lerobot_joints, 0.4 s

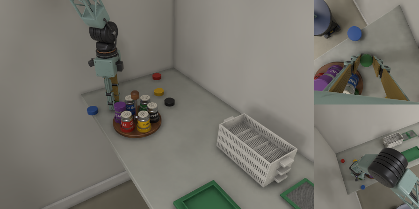R joints -30 51 101 0 27 69, 717 391 29, 0 0 -100, 64 77 0, 49. Torso joints 166. Camera 406 -578 694, 40 72 -57, 86 -50 -3
{"j1.pos": -29.7, "j2.pos": 51.4, "j3.pos": 101.3, "j4.pos": -0.2, "j5.pos": 27.4, "j6.pos": 69.4, "grip.pos": 28, "t1.pos": 166.4}

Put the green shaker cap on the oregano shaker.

{"j1.pos": -29.7, "j2.pos": 49.4, "j3.pos": 101.4, "j4.pos": -0.2, "j5.pos": 29.3, "j6.pos": 68.4, "grip.pos": 22, "t1.pos": 166.4}
